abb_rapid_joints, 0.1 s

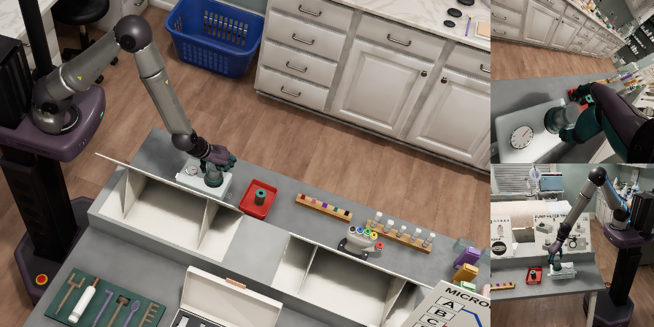R joints -18 45 -18 109 -73 -29 53, 550 98 982, 1 -1 -100, 81 58 1, 64, tips 15 7 124, 23 86 126, 6 86 125, -10 40 66, -21 39 59. Torso joints 829. Base. Camera 799 -988 2514, -8 59 -80, 96 27 10
MoveAbsJ [-17.8,44.9,-18.1,109.2,-72.7,-29.3,52.7], vmax, fine, tool0;
g_MoveTo 64.1;
Set_thumb [15.4,7.0,124.2];
Set_index [23.4,86.0,125.5];
Set_middle [6.0,86.1,124.9];
Set_ring [-10.0,40.0,65.8];
Set_little [-21.2,39.3,59.5];
Set_torso [829.1];
Set_base [0.0,0.0,0.0];

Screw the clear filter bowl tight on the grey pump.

MoveAbsJ [-12.5,50.1,-19.4,97.7,-102.0,-49.9,50.5], vmax, fine, tool0;
g_MoveTo 63.9;
Set_thumb [15.4,7.2,124.2];
Set_index [23.9,86.4,124.8];
Set_ring [-10.1,39.9,65.8];
Set_little [-21.7,39.5,59.3];
Set_base [-0.1,0.1,0.0];
